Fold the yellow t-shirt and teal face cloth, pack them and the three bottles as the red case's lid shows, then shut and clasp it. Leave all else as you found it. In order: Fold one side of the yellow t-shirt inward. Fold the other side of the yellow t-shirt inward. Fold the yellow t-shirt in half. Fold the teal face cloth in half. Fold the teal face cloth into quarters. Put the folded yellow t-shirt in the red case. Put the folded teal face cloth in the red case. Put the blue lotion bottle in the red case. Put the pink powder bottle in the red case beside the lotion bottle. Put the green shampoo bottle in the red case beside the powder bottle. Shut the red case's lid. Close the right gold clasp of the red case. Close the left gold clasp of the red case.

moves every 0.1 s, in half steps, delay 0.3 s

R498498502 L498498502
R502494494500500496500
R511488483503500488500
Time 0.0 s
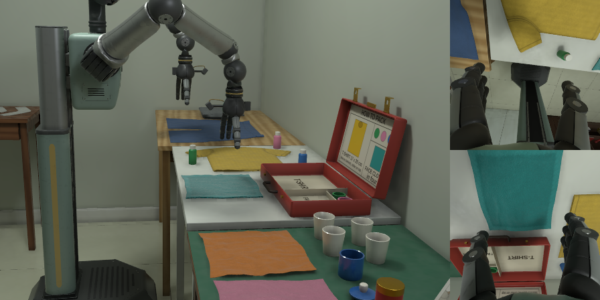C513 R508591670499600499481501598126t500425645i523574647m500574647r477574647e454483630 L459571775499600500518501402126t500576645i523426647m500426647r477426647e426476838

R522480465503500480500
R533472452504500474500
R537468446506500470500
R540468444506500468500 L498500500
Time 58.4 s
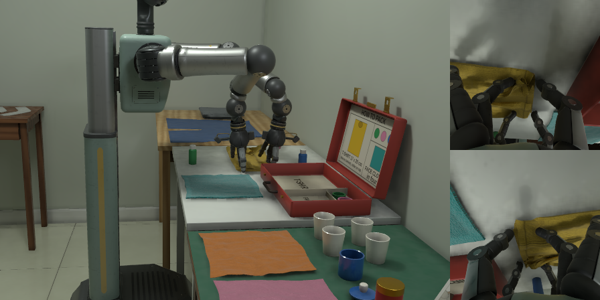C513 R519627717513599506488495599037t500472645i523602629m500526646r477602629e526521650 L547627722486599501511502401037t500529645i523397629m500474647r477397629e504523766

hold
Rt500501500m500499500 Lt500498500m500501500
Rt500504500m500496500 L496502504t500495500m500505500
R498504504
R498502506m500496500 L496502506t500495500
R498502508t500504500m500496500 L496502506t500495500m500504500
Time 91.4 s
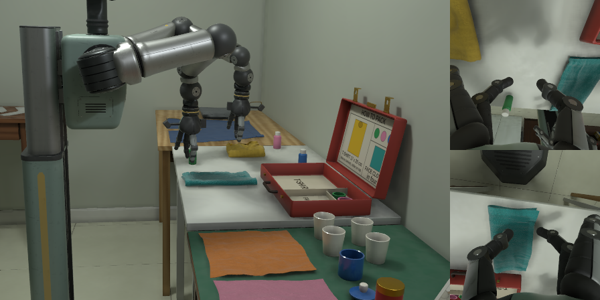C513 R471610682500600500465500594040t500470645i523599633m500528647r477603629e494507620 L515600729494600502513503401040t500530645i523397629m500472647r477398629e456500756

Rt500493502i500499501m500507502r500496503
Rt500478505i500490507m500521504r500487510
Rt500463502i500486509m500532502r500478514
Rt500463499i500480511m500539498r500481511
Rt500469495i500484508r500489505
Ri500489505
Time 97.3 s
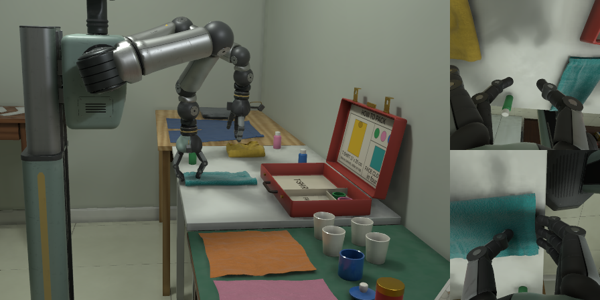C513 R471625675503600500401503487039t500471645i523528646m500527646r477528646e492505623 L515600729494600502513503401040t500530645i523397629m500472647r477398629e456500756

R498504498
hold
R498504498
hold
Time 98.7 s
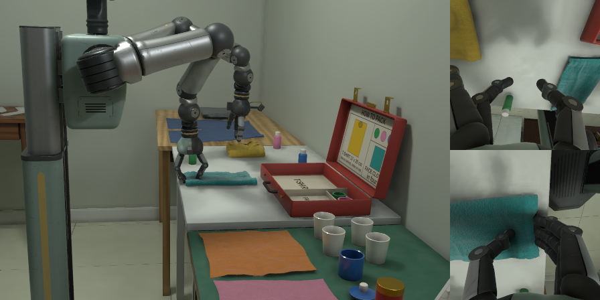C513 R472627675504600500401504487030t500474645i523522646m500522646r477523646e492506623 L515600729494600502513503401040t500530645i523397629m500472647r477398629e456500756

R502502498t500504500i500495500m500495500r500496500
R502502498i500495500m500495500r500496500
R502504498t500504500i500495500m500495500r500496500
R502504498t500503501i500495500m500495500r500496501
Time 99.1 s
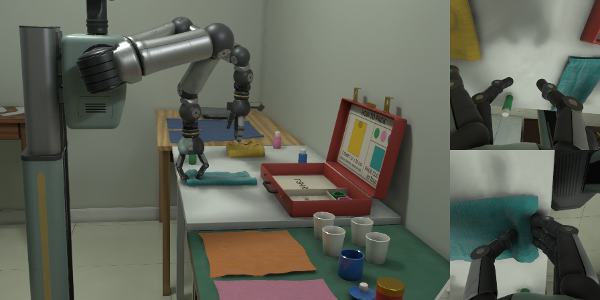C513 R473627675504600500401504487022t500478644i523517647m500517647r477519646e493506623 L515600729494600502513503401040t500530645i523397629m500472647r477398629e456500756

R502502498t500503501i500495500m500495500r500496501
R502502498t500503501i500495500m500495500r500496500
R502504498t500504501i500495500m500494500r500494500
R502504498t500504501i500494500m500493500r500494500
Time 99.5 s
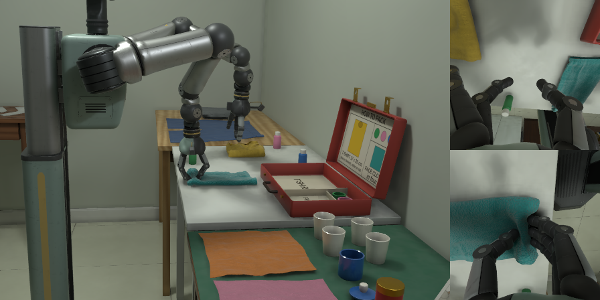C513 R474627676504600500401504487013t500481644i523512647m500512647r477515647e493506623 L514600729494600502513503401040t500530645i523397629m500472647r477398629e456500756

Rt500499500i500494500m500492499
Rt500499500i500494499m500495498r500494499
R498504498i500493499r500493499
R500502498
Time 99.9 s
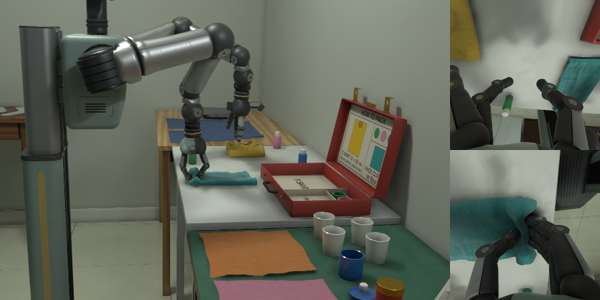C513 R475627676504600500401504487009t500484645i523507647m500511649r477510647e493506623 L514600729494600502513503401040t500530645i523397629m500472647r477398629e456500756

Rr500494499
Ri500498499r500497499
Rt500506498i500496498m500493497r500497498
Rt500512496i500493497m500490496r500495497
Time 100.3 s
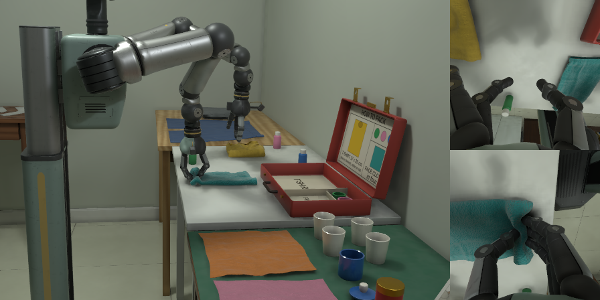C513 R475627676504600500401504487010t500482645i523503647m500510648r477505647e493506622 L514600729494600502513503401040t500530645i523397629m500472647r477398629e456500756

R500504498t500515494i500491496m500488495r500493497
hold
hold
hold
R498494498500500502500
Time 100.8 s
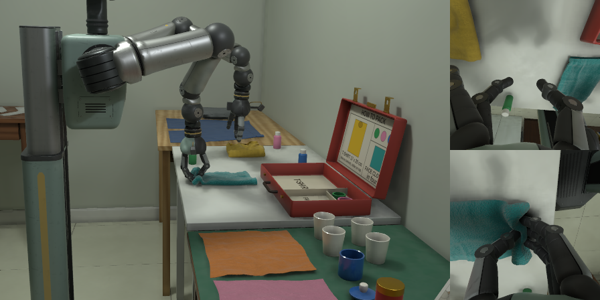C513 R475627676504600500401504487008t500484644i523499646m500510648r477502646e493506622 L515600729494600502513503401040t500530645i523397629m500472647r477398629e456500756

R500484498500500504500
R506474498500500506500
R512466499502500506500
R520462501t500512495
R528462502
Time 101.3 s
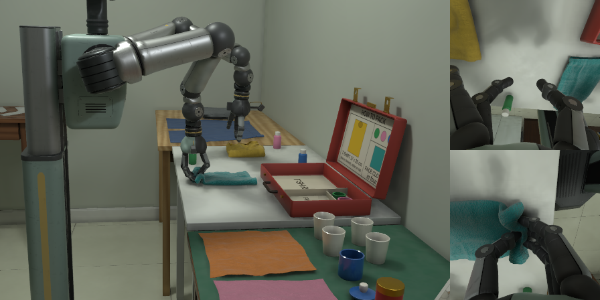C513 R475625676502600500401502487006t500485644i523498646m500509648r477501645e493505622 L515600729494600502513503401040t500530645i523397629m500472647r477398629e456500756

R534466502
R538472502
R542478503
R544484503
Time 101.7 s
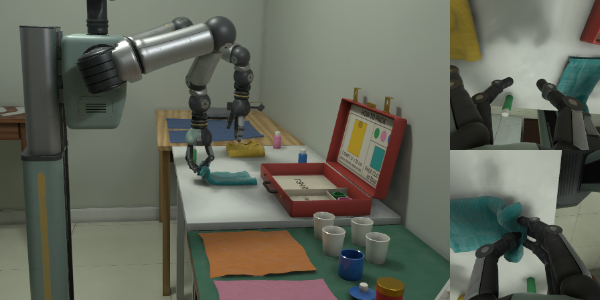C513 R481617676500600500401500487006t500486644i523498646m500509648r477501645e494500616 L515600729494600502513503401040t500530645i523397629m500472647r477398629e456500756

R546486503
R546490505e498498504
R544496505e498500508
R544500503
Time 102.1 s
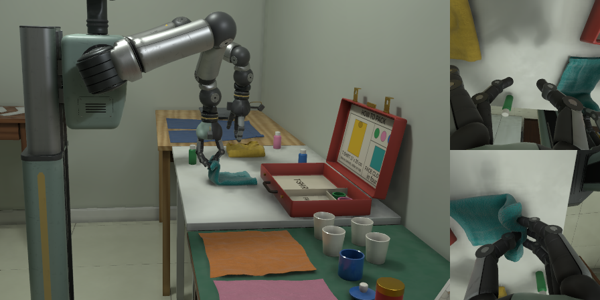C513 R489613677499600500401499487006t500486644i523498646m500509648r477501645e494499615 L515600729494600502513503401040t500530645i523397629m500472647r477398629e456500756

R546506503
R546512503
R544516503
R540518502
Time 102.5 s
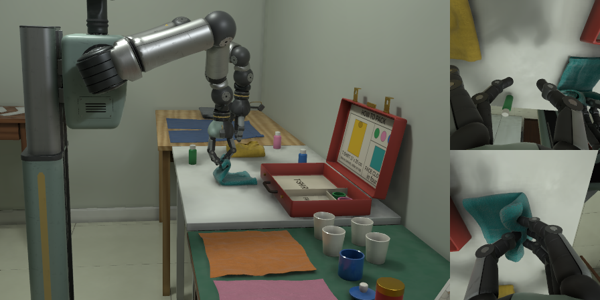C513 R500613679499600500401499487006t500486644i523498646m500509648r477501645e494499616 L515600729494600502513503401040t500530645i523397629m500472647r477398629e456500756

R534522502500500498500
R528524502
R520520501e506532506
R514514499e508532500
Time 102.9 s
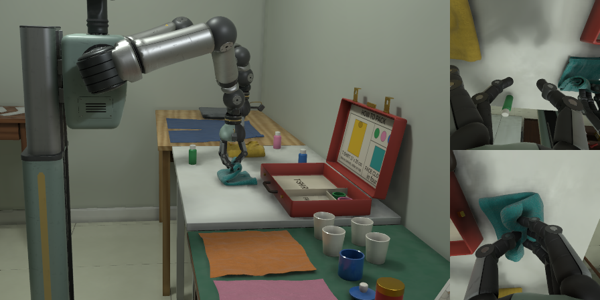C513 R510617680499600500401499487006t500486644i523498646m500509648r477501645e494504618 L515600729494600502513503401040t500530645i523397629m500472647r477398629e456500756

hold
hold
hold
hold
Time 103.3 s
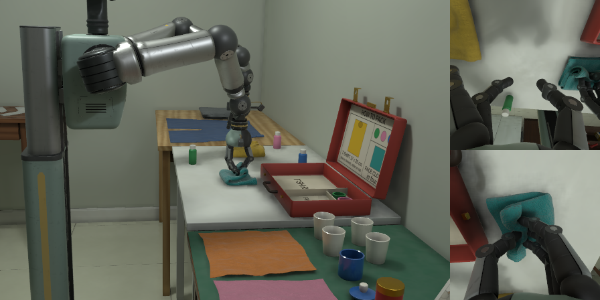C513 R514621681500600500401500487006t500486644i523498646m500509648r477501645e495508619 L515600729494600502513503401040t500530645i523397629m500472647r477398629e456500756

hold
R500500498t500509496i500499498m500492496r500499499
R502500498t500499499i500512501m500503498r500511501
R502500498t500488501i500520501m500515499r500518501
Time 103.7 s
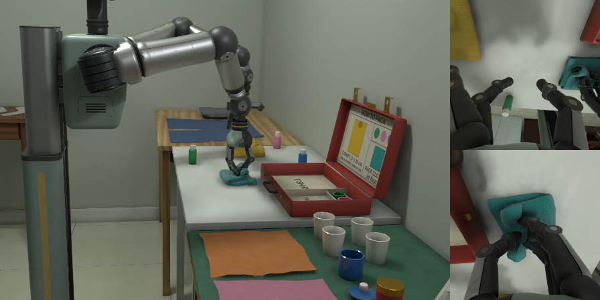C513 R514621681500600500401500487006t500486644i523498646m500509648r477501645e495508619 L515600729494600502513503401040t500530645i523397629m500472647r477398629e456500756

R502500498t500485502i500524501m500517499r500523501
R502500498t500484501i500522500m500516499r500520500
Rt500491501i500514500m500509500r500513500
R502500498m500503500r500506500
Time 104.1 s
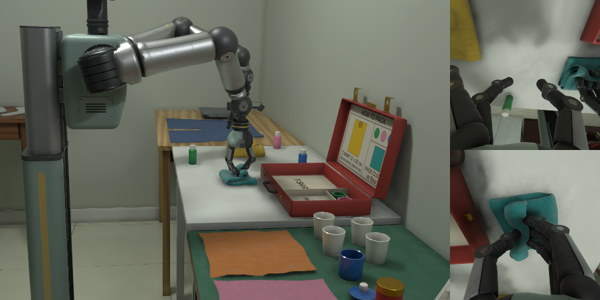C513 R515621681500600500401500487017t500482644i523511646m500517647r477512646e495509619 L515600729494600502513503401040t500530645i523397629m500472647r477398629e456500756

R502500498t500499500
R502498498
R502498498
R504500498
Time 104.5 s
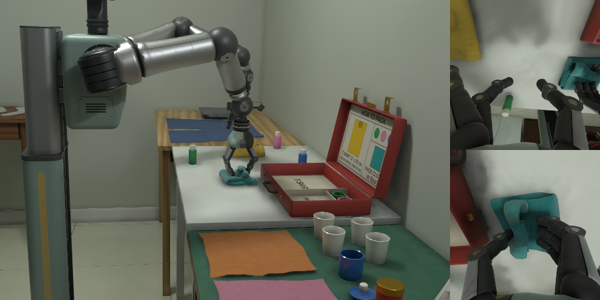C513 R516621681500600500401500487040t500470645i523528646m500528647r477528646e495509619 L515600729494600502513503401040t500530645i523397629m500472647r477398629e456500756

Re502514502
hold
hold
hold
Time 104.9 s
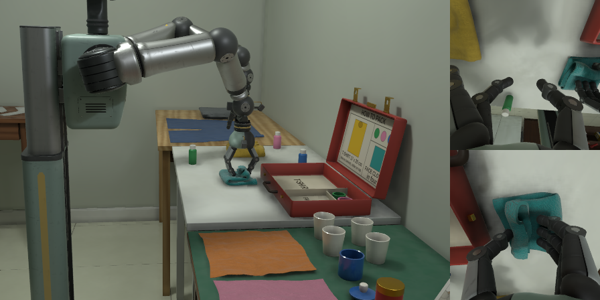C513 R517622681500600500401500487040t500470645i523528646m500528647r477528646e495509619 L515600729494600502513503401040t500530645i523397629m500472647r477398629e456500756

R498498498
R500498498
R508494499
R516486499
R520474501
R520460501
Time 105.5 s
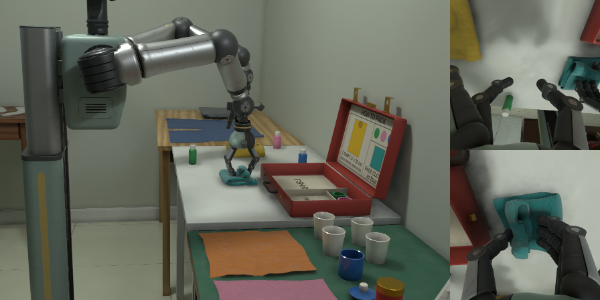C513 R517622681500600500401500487040t500470645i523528646m500528647r477528646e495510619 L515600729494600502513503401040t500530645i523397629m500472647r477398629e456500756

R514452501
R504450498
R496450500
R488454501
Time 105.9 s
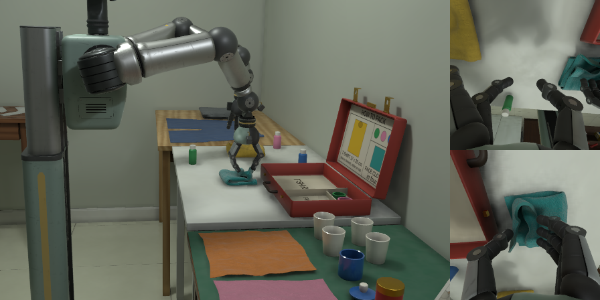C513 R521617682500600500401500487040t500470645i523528646m500528647r477528646e495508620 L515600729494600502513503401040t500530645i523397629m500472647r477398629e456500756

R488460501
R488472501
R492486500
hold
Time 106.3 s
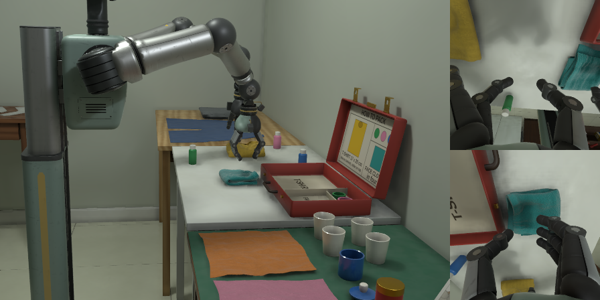C513 R521605683500600500401500487040t500470645i523528646m500528647r477528646e493501618 L515600729494600502513503401040t500530645i523397629m500472647r477398629e456500756

hold
hold
Lt500506502i500504503m500494502r500504503
Lt500521505i500513510m500479504r500513510
Lt500537503i500522515m500468503r500522515
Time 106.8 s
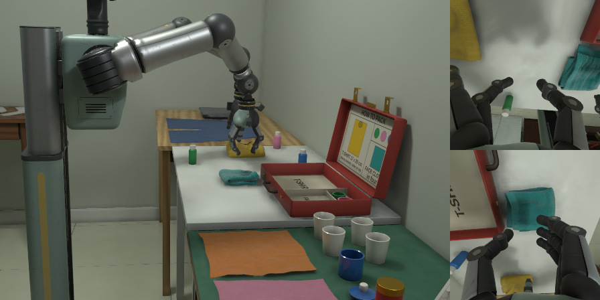C513 R520603683500600500401500487040t500470645i523528646m500528647r477528646e493500618 L515600729494600502513503401040t500530645i523397629m500472647r477398629e456500756

Lt500537499i500524514m500461498r500524514
Lt500531495i500518510r500518510
Lm500483496
hold
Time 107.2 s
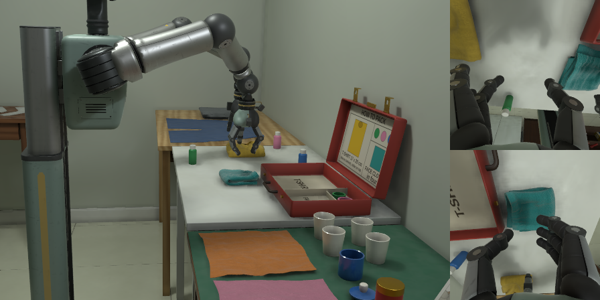C513 R520603683500600500401500487040t500470645i523528646m500528647r477528646e493500618 L515600729494600502513503401097t500558650i523416642m500443651r477416642e456500756

hold
R494498498500504500500t500501500i500499500m500498500r500499500 L500498498t500500499i500503500m500501500r500503500
R490498499500508500500t500505500i500496500m500495500r500496500 L504500496t500496500i500506500m500505500r500506500
R486498499502514498500m500495500 L508502495t500492500i500509500m500508500r500509500
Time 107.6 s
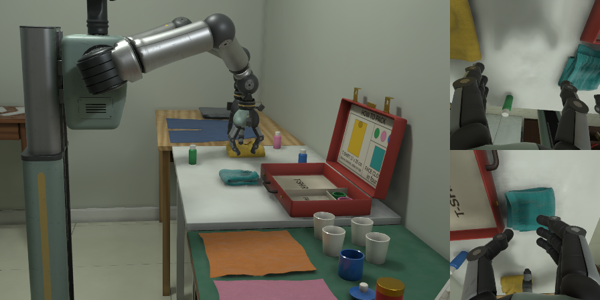C513 R520603683500600500401500487040t500470645i523528646m500528647r477528646e493500618 L515600729494600502513503401126t500574645i523425647m500426647r477425647e456500756

R482498499502518498500i500496500r500496500 L510502493498500500500t500490500i500510500m500510500r500510500
R480498499502522498500t500503500i500499500r500499500 L515502491t500490499i500510499m500511499r500510499
R480498501502524498500t500501500 L515502491498502502500t500492499i500510499m500511499r500511499
R480500501502526498500t500502500i500499500m500499500r500499500 L515502491498502502500t500493500i500510500m500510500r500511500
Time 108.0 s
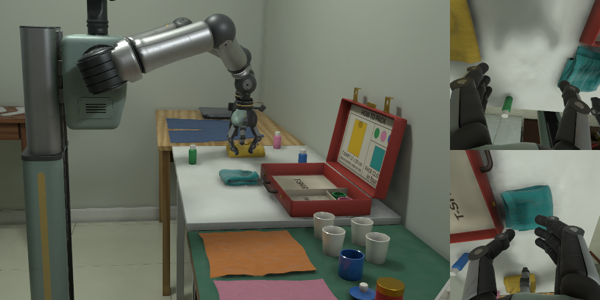C513 R517603683501600501400501497031t500474645i523524646m500523647r477524646e493500617 L517601729494600502513502401116t500568645i523435647m500434647r477435647e457500755

R480500503502526498500t500507498i500496499m500496499r500496499 L515504491498500502500t500494500i500510500m500510500r500511500
R478500503500526498500t500501500i500500501m500499500r500500501 L513504487496500502500t500493500i500511500m500511500r500511500
R480498503500526498500t500499500i500499500m500501500r500500501 L509504487t500492500i500511500m500512500r500512500
R480500503502524500500t500497501r500501501 L505504484498502502500t500492500i500512500m500512500r500512500
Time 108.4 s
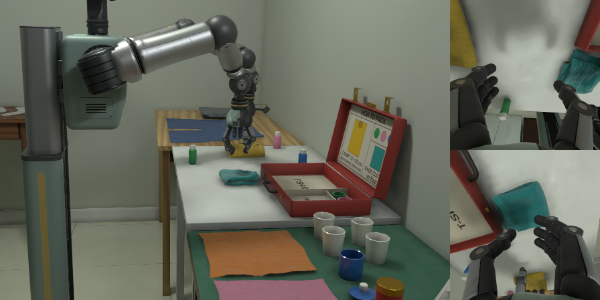C513 R513603684503600502401502516027t500477644i523523646m500522646r477523646e494501615 L520602727492600500513501401095t500559645i523447647m500447647r477448647e460502752

R482500505502524498500m500501500 L501504480t500491500i500512500m500512500r500512500
R484500503502526498500e500504508 L501504478t500491500i500512500m500512500r500512500
R482500505502526498500 L501502480t500490500i500512500m500512500r500512500
R482500505502526498500 L501502482t500490500i500512500m500512500r500512500
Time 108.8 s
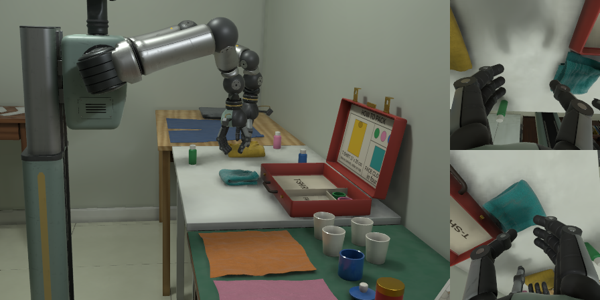C513 R510603685504600502405503532028t500477644i523523646m500522646r477523647e495502615 L522603724491600498512499401076t500552645i523458647m500459647r477460647e462503750

R484500505502526498500 L501504480500500502500t500490500i500511500m500510500r500505500
R486500505500524498500 L501502480t500490500i500505500m500505500r500505500
R488500505500524498500 L501502480t500489500i500504500m500503500r500504500
R488500507502526498500 L501502480t500488500m500502500
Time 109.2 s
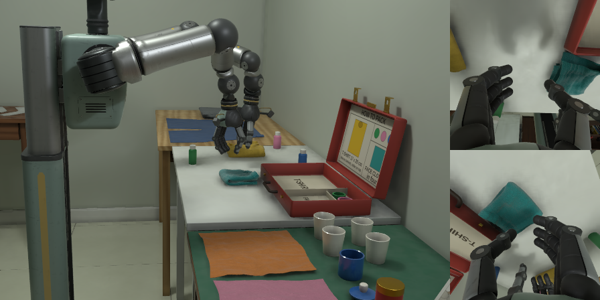C513 R506603687506600502415504553028t500476645i523522646m500522646r477523647e495504616 L523604720490600498512499401049t500541645i523474647m500474647r477474647e465504747

R488500505502524498500 L499502480500500502500t500497500m500501500r500501500
R488500505502524498500 L499502478t500495498i500504499m500504499r500504499
R488502507502526500500 L501502478t500498500i500501500m500501500r500501500
R488502507504526500500 L501502480t500494500r500500501
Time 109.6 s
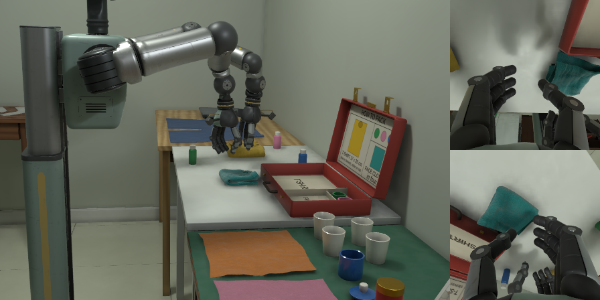C513 R504604688508600502425505566028t500476645i523522646m500522646r477523647e495505617 L523605716490599498512499401036t500531645i523477647m500477647r477477647e466504745

R490502507504526498500 L499502482i500499500m500499500r500499500
R490502507504526498500e495502512 L499502480500500502500t500497499i500501500m500501500r500501500
R489502509502524498500e491494515 L499500478t500498500i500499500m500499500r500500499
R491502509502524498500e491492515 L499500478r500499500
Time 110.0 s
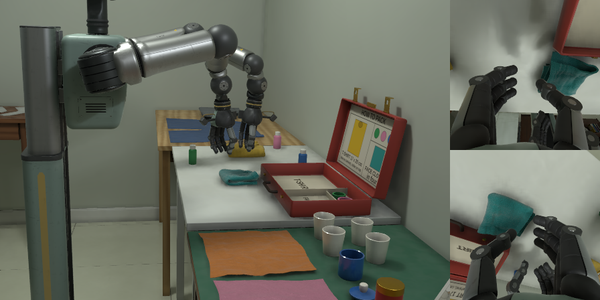C513 R502604690509600502439504579028t500476645i523522646m500522646r477523647e495507619 L524606712489599498512499401031t500527645i523478647m500478646r477478647e468505742

R491502509504526498500e493498514 L499500480r500499500
R489504509504526498500 L499502480
R489504509504524500500 L499502478500500502500
R491504511504524500500 L499500478
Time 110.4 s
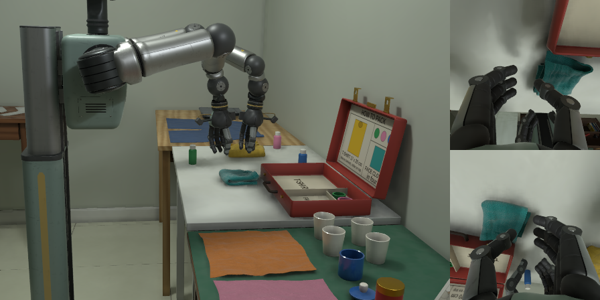C513 R500605693511599502455503589028t500476645i523522646m500522646r477523647e493506622 L524607708488599498512499401029t500525645i523478647m500478646r477478646e470506739

R495504512502524498500 L499500480
R493504512502524498500 L499500482
R493504510502520498500 L497500484
R496502506502516498500 L497500488
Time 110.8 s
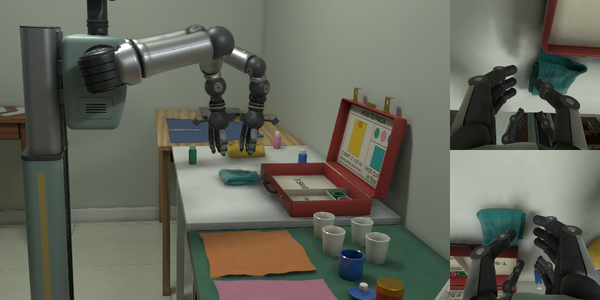C513 R498606695512599503473500596028t500476645i523522646m500522646r477523647e493508624 L525607704487599497512499401029t500524645i523478647m500477646r477478646e471507737

R496500504502512500500 L499498490
R498500502502506500500
hold
hold
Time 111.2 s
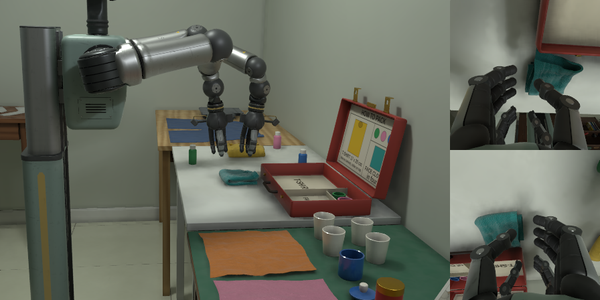C513 R498607698513599502487499599028t500476645i523522646m500522646r477523647e492510627 L525608701487599498512499401029t500524645i523478647m500477646r477478646e472507735

hold
B501503500
B505510500
L498500500 B510521500
B514532500
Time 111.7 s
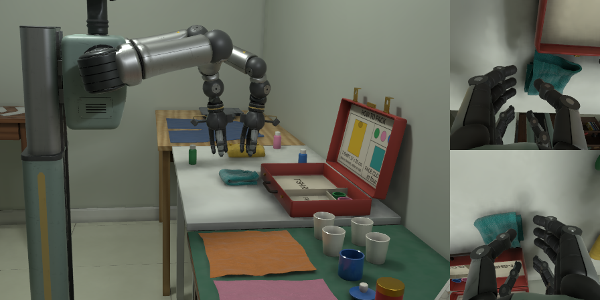C513 R498608698513599503488499599028t500476645i523522646m500522646r477523647e492511628 L525608701487599497512499401029t500524645i523478647m500477646r477478646e472507735

R500502506 B519542500
B522549500
B525556500
B526559500
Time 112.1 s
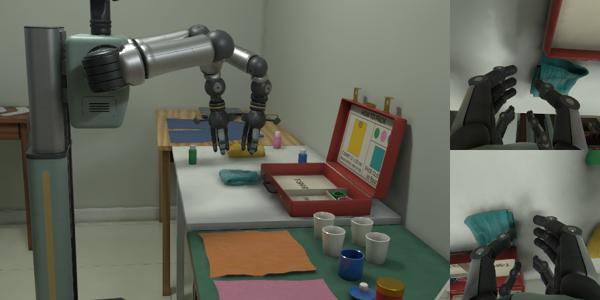C513 R500607706513599503488498599028t500476645i523522646m500522646r477523647e494511636 L527607709487599498512500401029t500524645i523478647m500477646r477478646e474507743

B527559501
B526557501
B524554500
B521548500
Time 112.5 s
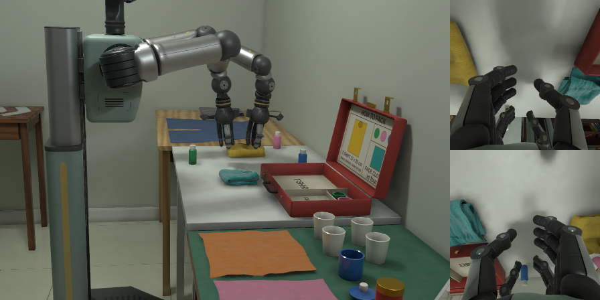C513 R506608735513599503488499599028t500476645i523522646m500522646r477523647e501511668 L533608738487599498512499401029t500524645i523478647m500477646r477478646e482507775

B518541500
B513530500
B509520501
B504509501
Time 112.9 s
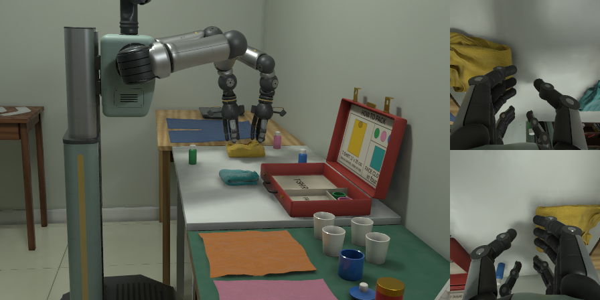C513 R511608757513599503488499599028t500476645i523522646m500522646r477523647e505511686 L539608761487599497512499401029t500524645i523478647m500477646r477478646e486507794

L496496494
hold
hold
hold
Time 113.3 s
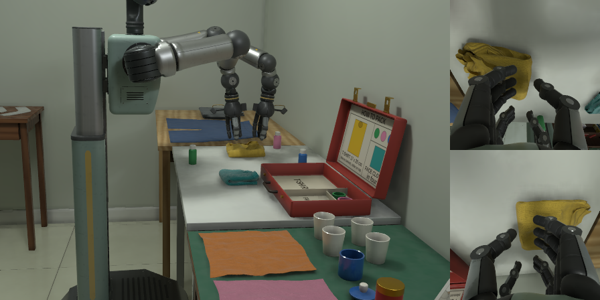C513 R514608768513599503488499599028t500476645i523522646m500522646r477523647e508511696 L541608771487599497512499401029t500524645i523478647m500477646r477478646e488507804

hold
hold
hold
hold
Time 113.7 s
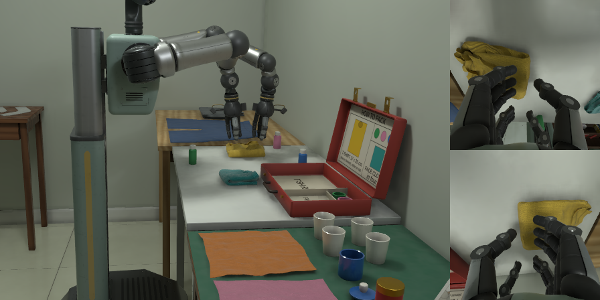C513 R513608767513599503488499599028t500476645i523522646m500522646r477523647e508511696 L540608770487599497512499401029t500524645i523478647m500477646r477478646e488507804

R498520494508500502500 L498520494508500499500
R499542492514500505500 L499542492516502499500
R501552488516500507500 L499552488518502499500
R503552490514498507500 L499550490514500499500
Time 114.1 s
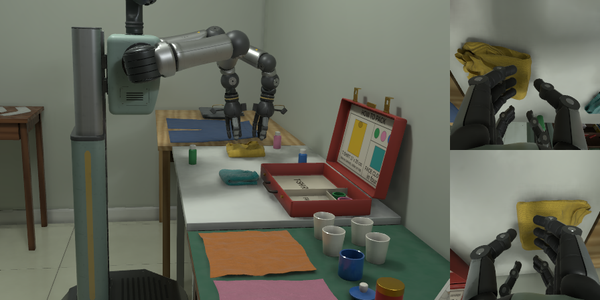C513 R513608767513599503488498599028t500476645i523522646m500522646r477523647e509512695 L541608770487599498512500401029t500524645i523478647m500477646r477478646e489508803

R500552494 L496552494508500499500
R498546498504500500500 L496548500
R496528500 L496528500
hold
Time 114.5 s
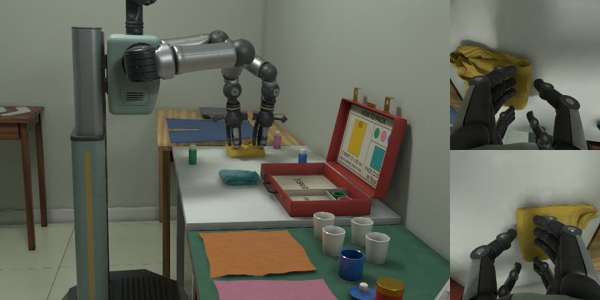C513 R514618766508599513488488599028t500476645i523522646m500522646r477523647e513519689 L541618769487599509511510401029t500524645i523478647m500477646r477478646e492512797

hold
hold
hold
hold
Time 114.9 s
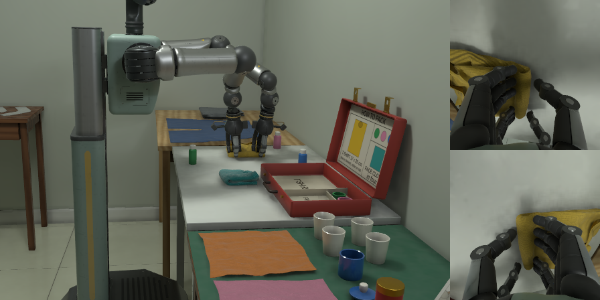C513 R513625766508599514488487598028t500476645i523522646m500522646r477523647e513524688 L540625769488599510511511401029t500524645i523478647m500477646r477478646e493517795

R500500498 L498500500
R500502498 L496504500
R498504500 L496506500
R498504500 L496504498
R498504500 L498504498
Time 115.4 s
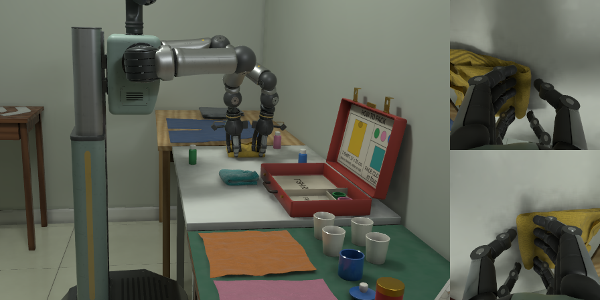C513 R514625766508599514488487598028t500476645i523522646m500522646r477523647e513524688 L540625769488599510511511401029t500524645i523478647m500477646r477478646e493517796

R498504498
R500504498 L498502500
R500504498r500500499 L496502500
hold
